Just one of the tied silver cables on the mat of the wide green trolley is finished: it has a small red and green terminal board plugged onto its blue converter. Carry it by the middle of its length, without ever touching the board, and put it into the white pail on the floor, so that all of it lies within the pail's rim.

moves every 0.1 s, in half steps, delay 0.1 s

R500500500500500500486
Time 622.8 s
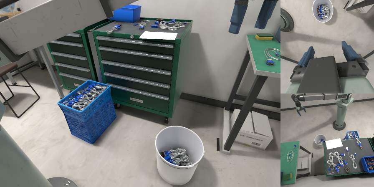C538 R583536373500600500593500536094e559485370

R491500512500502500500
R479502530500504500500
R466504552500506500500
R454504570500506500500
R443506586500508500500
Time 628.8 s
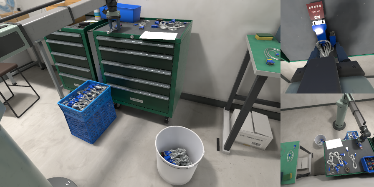C538 R452584569500600500594500466054e440529547

R500498500500500500490
R500498500500500500490
hold
R500496500
R500480500
R500460500
R500440500
R500428500
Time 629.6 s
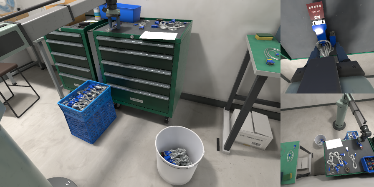C538 R452579569500600500594500466054e440525547

R500434500
R500448500
R500472500
hold
R500500500
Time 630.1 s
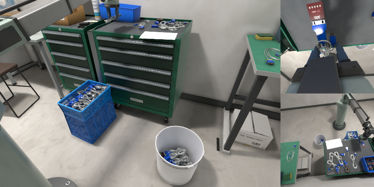C538 R452565569500600500594500466054e441512547

hold
R502498498
R512496482
R524492462
R537490441
R549488425
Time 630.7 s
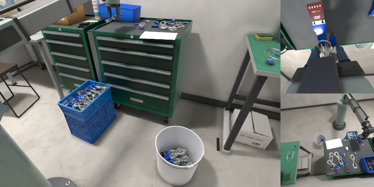C538 R455564564500600500594500466054e445510541

R560488413
R560490413
R563494407
R561496407
R563500405
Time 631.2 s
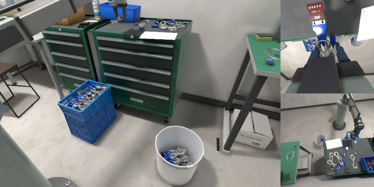C538 R469562543500600500594500466054e456509523

R563502407
R561506409
R561510409
R560514411
R563516407
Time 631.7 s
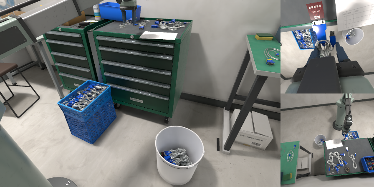C538 R486563519500600500594500466054e470510500

R561520409
R560524411
R560528413
R560532411
R560536411
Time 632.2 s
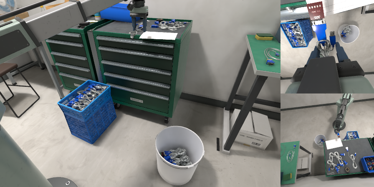C538 R502569494500600500594500466054e484516478

R557538414
R557542414
R555546416
R554552420
R554554420
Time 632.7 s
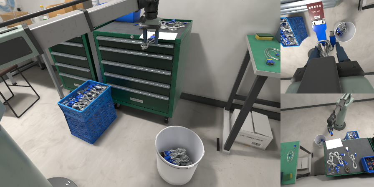C538 R518580471500600500594500466054e498526457

R551558423
R551564423
R548566429
R548570429
R545572432
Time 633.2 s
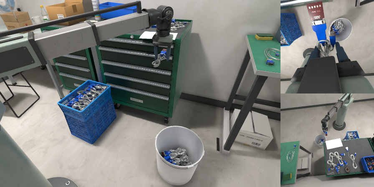C538 R532596451500600500594500466054e510540438

R545578436
R542582437
R539584441
R537588442
R533588450
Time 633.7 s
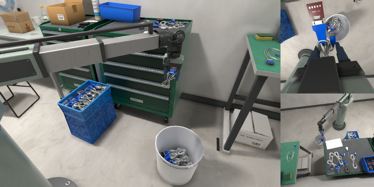C538 R544620432500600500594500466054e523563421

R533594452
R530594455
R530598457
R527602461
R524600464
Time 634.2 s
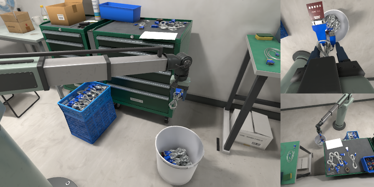C538 R552643421500600500594500466054e529582412

R521602468
R518602473
R516608475
R513608478
R512608482
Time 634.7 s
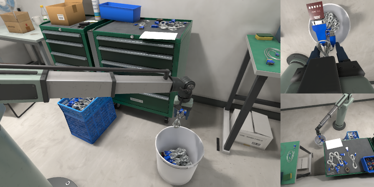C538 R558674412500600500594500466054e535612404

R512608484
R509606488
R506602491
R504596493
R503582495
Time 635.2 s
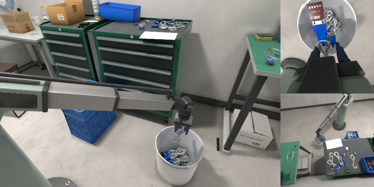C538 R560700409500600500594500466054e538633402

R502566498
R500550500
R500534500
R500518498
hold
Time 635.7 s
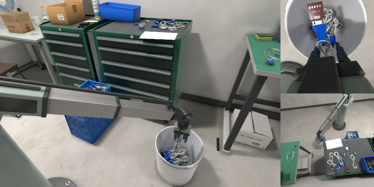C538 R560716408500600500594500466054e539649402

hold
hold
R499526504
R498554508
R500582508
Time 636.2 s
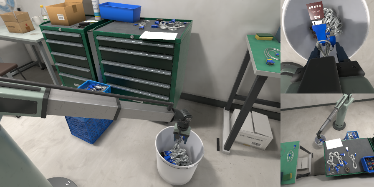C538 R560723409500600500594500466054e539654402

R501596504
R501610504
R500614502
R500608502
R500602500
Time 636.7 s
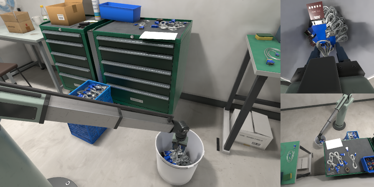C538 R560748410500600500594500466054e540675403

R500588500
R500574500
R500556500
R500538500
R500520500
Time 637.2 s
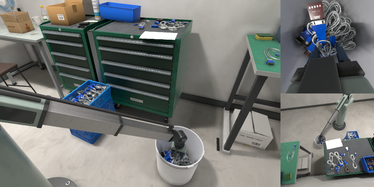C538 R560769410500600500594500466054e541697404

hold
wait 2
R500502500
R500506500
R500508500
R500510500
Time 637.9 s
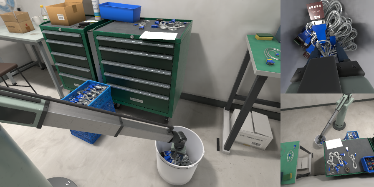C538 R560770410500600500594500466054e541699404

R500510500
R500510500
R500510500
R500510500
R498510500
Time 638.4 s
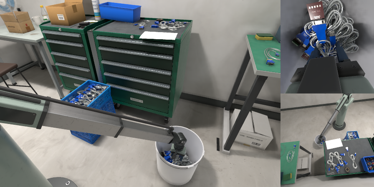C538 R561773410500600500594500466054e541702404

R500510500
R500500500
R502498498
hold
hold
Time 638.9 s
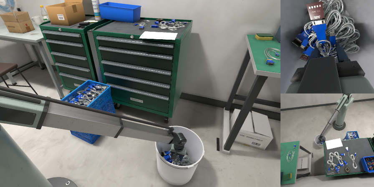C538 R560773410500600500594500466054e541702404

hold
hold
R500502500500500500520
hold
hold
hold
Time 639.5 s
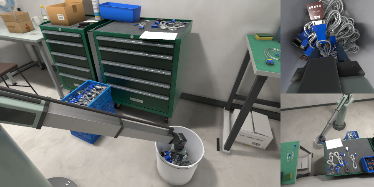C538 R560773410499600500594501466054e541702404

hold
hold
hold
hold
R500496500
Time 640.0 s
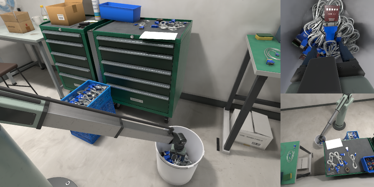C538 R561774410500600500594500466074e541702404

R498476500
R498452500
R500428500
R500410500500500500520
R500398500
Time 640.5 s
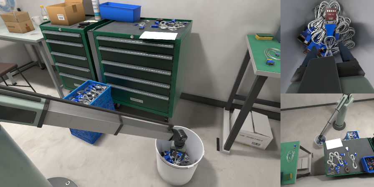C538 R560762410500600500594500466074e541693404

R500396500
R500396500
R498394500
R500396500
R500398500
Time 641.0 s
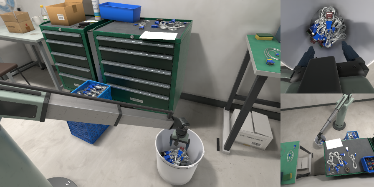C538 R560734410500600500594500466094e539667403

R500402500
R500410500
R500434500
R500450500
R500476500
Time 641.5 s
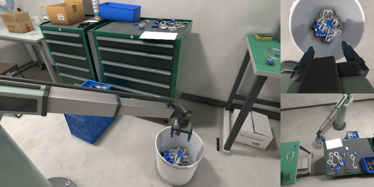C538 R560710410500600500594500466094e538643403

hold
R500500500
hold
hold
hold
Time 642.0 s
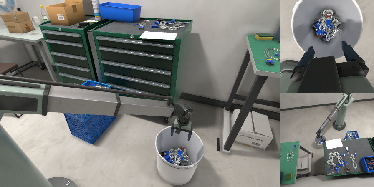C538 R560709410500600500594500466094e538642403

hold
hold
hold
hold
hold
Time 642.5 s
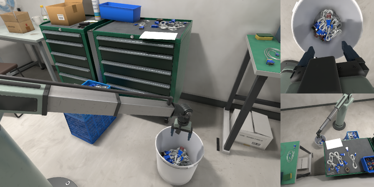C538 R560709410500600500594500466094e538642403

done
